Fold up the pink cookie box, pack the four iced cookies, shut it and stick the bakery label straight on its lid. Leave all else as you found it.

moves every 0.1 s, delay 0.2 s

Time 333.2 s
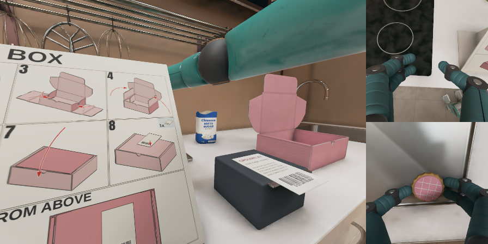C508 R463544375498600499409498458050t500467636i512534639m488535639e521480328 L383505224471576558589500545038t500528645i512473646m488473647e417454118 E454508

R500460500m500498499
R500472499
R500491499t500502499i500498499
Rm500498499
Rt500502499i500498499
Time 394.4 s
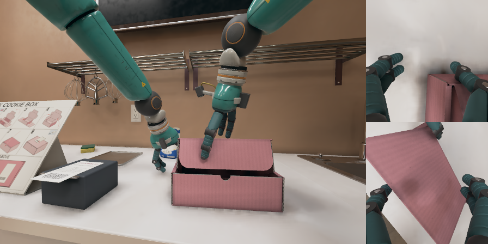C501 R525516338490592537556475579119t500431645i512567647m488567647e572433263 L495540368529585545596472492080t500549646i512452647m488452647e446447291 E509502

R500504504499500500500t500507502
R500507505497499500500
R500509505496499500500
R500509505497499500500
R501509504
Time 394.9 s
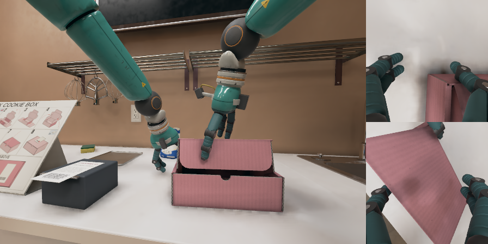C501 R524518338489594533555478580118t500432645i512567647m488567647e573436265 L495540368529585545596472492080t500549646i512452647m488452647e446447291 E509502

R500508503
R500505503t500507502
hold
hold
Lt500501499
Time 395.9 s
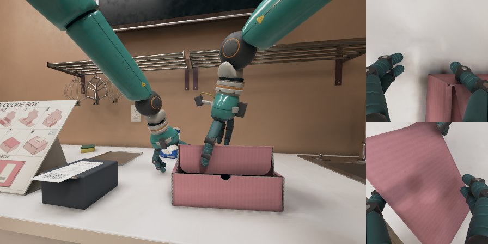C501 R524523339489594532554479581117t500433646i512567647m488567647e572438267 L495540368529585545596472492080t500549645i512452647m488452647e446447291 E509502

R501505501502501500500t500505502
hold
R500500502t500504502
hold
Rt500503501
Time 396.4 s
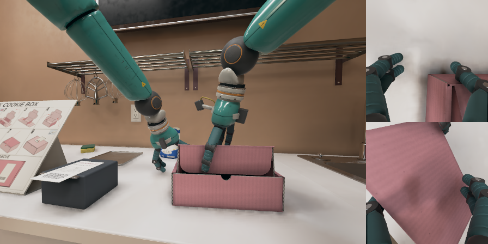C501 R524524339489593534555477580117t500433646i512567647m488567647e571438266 L495540368529585545596472492080t500549645i512452647m488452647e446447291 E509502

R501500501501501500500
R503500499500506500500
R505500497500512500500t500503500 Lt500501501
R505501496499515500500
R506501495499516500500t500503500
R506501494500515501500t500502500
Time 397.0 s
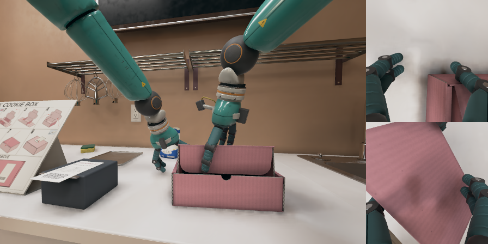C501 R526525338493594535563478574117t500433646i512567647m488567647e569435265 L495540368529585545596472492080t500550646i512452647m488452647e446447291 E509502

R505501494500514501500 Lt500499500
R504501494500512501500
R504501494500511501500
R503501495499509501500m500497501e502499499 Lt500499499
R502502496499506502500m500496501e505502501
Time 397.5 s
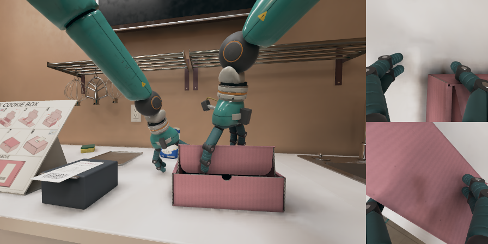C501 R528525335499594535579479557119t500432645i512567647m488570646e566431263 L495540368529585545596472491081t500550646i512452647m488452647e446447291 E509502

R502502496500504502500t500502501e506501500 L500501500t500498499
R502502496500503502500m500494502e506500499 Lt500498500
Re504501500
Rm500493502
hold
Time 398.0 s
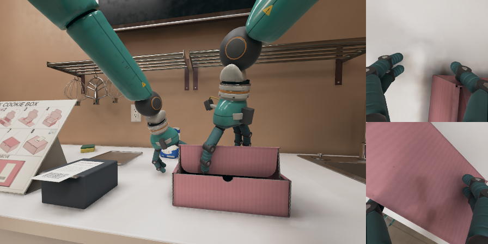C501 R529525333500594535583480552119t500432646i512567647m488570646e568431263 L495540368529585544596472491080t500549645i512452647m488452647e447446291 E509502

Rm500492502
hold
R501503498498501503500m500491503
R501504498497501505500 Lt500499501
R501505498497501505500t500502500m500490503
R501505498497501505500m500489503
R501506498497501506500t500502500
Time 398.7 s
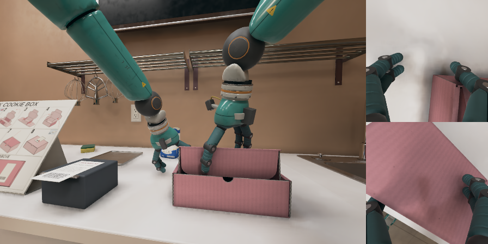C501 R529525333498594534583483553120t500432646i512567647m488570646e570432263 L495540368529585545596472491080t500549646i512452647m488452647e447446291 E509502

R501506498496502506500m500488504
Rm500487504
Rm500486504
Rm500485504
Rm500484504
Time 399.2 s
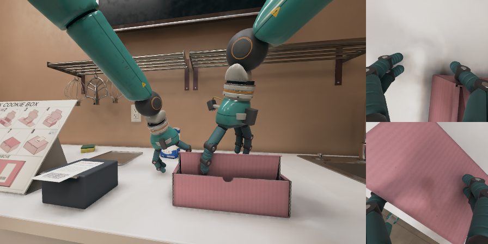C501 R529525332495595532583486554120t500431645i512567647m488571645e572433264 L495540368529585545596472491080t500549646i512452647m488452647e447447291 E509502

Rt500503501m500483504 Lt500500499
R501504497499502501500m500483504
R500502495501502499500m500482504
R499500493501502498500m500482504
R498500491501501498500t500504502
R498499488501501497500t500505502
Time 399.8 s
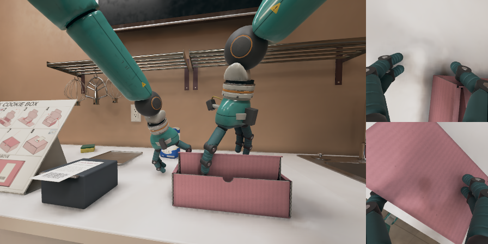C501 R529525331499594534583482553119t500430645i512567647m488566647e569430262 L495540367529585544596472491080t500549645i512452647m488452647e446446291 E509502

R497498486501501497500
R493496482501501498500m500490502e496490493
R490496480501500499500m500495501e497491493
R492503485t500499499m500499500
R495511491500500501500t500497499m500503500
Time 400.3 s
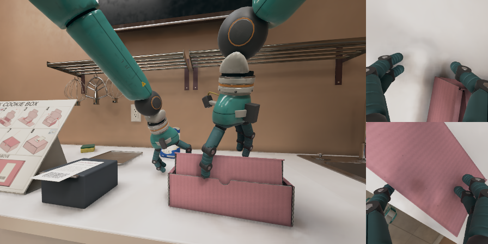C501 R526523323504593536582477552109t500435647i512567647m488556649e566425259 L495540367529585544596472491080t500549645i512452647m488452647e446446291 E509502

R499519495m500508498
R501520497498500501500m500508498e502510508
R501517499m500508498e506512509
R501515500m500506499e505511508
R501514500m500503499e502508506
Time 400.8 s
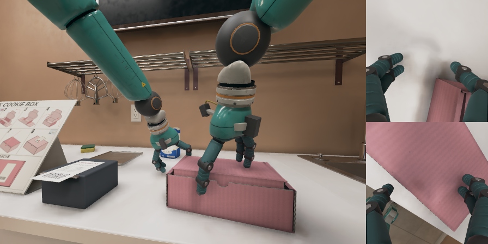C501 R525530320503593536582477552117t500432646i512567647m488566647e564427261 L495540368529585545596472491080t500549645i512452647m488452647e447446291 E509502

R501513500e501507505
R502512500e503507505
Rm500494503
Rm500492503
Rm500491504
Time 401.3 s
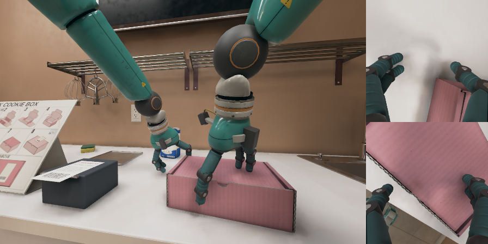C501 R525533320504593537582476552121t500432646i512567647m488574644e563429262 L495540368529585545596472491080t500549645i512452647m488452647e447446291 E509502

Rm500489504
Rm500488504
R502502500m500487504 L500499502
R502486498m500486504 L498491508
R504469497499499504500t500503500i500496500m500488503 L496482512500502501500t500496501i500504500m500504500e483503502
R519467502504493506500t500511500i500489500m500488500 L496480505503509506500t500488501i500512500m500512500e480500500
R537478506507486509500i500489500m500492499e566501479 L496486495507517512500i500512500m500512500e484497498
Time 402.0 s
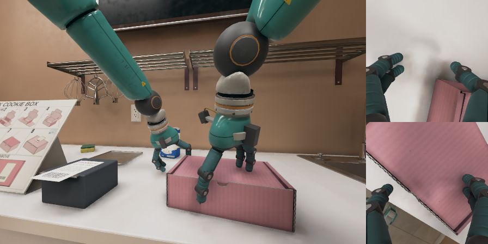C501 R525529319503593536582477552116t500432646i512567647m488563648e567426259 L494538369529585544596473491080t500549645i512452647m488452647e443446291 E509502

R547485508508482511500t500508500i500489500m500492499e582517476 L499490491508521515500t500491500i500512500m500512500e486495498
R550486509509481511500t500506499i500489499m500490499 L500490491508522516500t500489500i500512500m500512500e484496498
R548487509509481510500t500506500i500489500m500490500 L498489491508523516500t500488500i500512500m500512500e484497498
R545485510509482510500t500507500i500488500m500489500e566542466 L496486491509522515500t500488500i500512500m500512500e484496496
R547486510509482510500t500508500i500488500m500488500e561555468 L496488490509522515500t500497499i500503500m500503500e487496496
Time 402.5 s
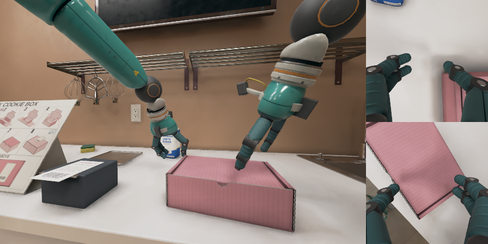C501 R545518322476586545568481571087t500445646i512550646m488549647e604433245 L492530367523585547591499458047t500533646i512469647m488469647e434444290 E509502

R547489509509483510500t500508500i500488500m500488500e548555471 L498491490508522516500t500493498i500506499m500506499
R531493505506489506500t500508500i500488500m500488500e526534482 L499490491508522516500t500497500i500501500m500501500
R511497502t500508500i500488500m500488500 L497489491508522515500t500493499i500505499m500505499
Rt500509500i500488500m500487500 L495489491508522515500t500499500i500501500m500501500e489494495
R498501500500499500500t500512500i500493500m500494500 L495490491508522515500t500497499i500503499m500503499e488496496
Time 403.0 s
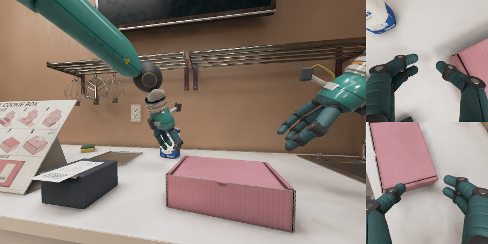C501 R564512326452574547551479584059t500457646i512532647m488532647e624454234 L491523362518583552562531428027t500523645i512478646m488478646e430439287 E509502

Rt500512500i500495500m500494500 L497490491509521515500t500502501i500500501m500500501
Rt500512500i500496500 L499488491509522515500
Rt500503499i500496499m500496499 L498488490508522516500e491493494
Rt500513496i500488497m500489497 L496489490508522516500e487497495
Rt500503499i500499499m500498499 L496490491508521515500
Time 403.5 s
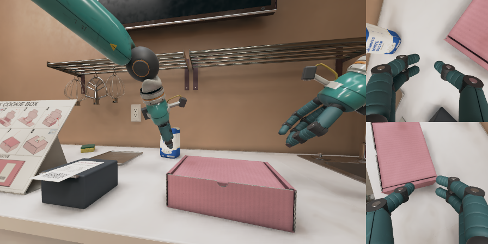C501 R564512326452574547550479584031t500473646i512522647m488521647e625454234 L489517358517580558517555418025t500522645i512479647m488479647e425435284 E509502

Rt500512497i500494498m500493498 L497489492508520514500
Rt500499502i500505502m500505502 L499494494505513509500
hold
Rm500506501
hold
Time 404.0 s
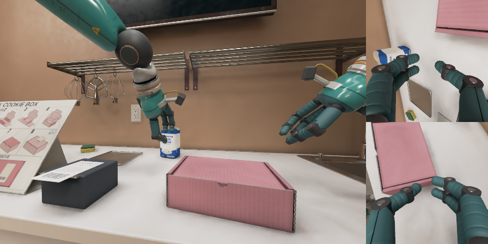C501 R564512326452574547550479584019t500481644i512517646m488516646e625454234 L487512354518576562478564427026t500522646i512479647m488479647e422433281 E509502

Rm500501500
hold
R500499500
R499499499
hold
R500500500 L500500500
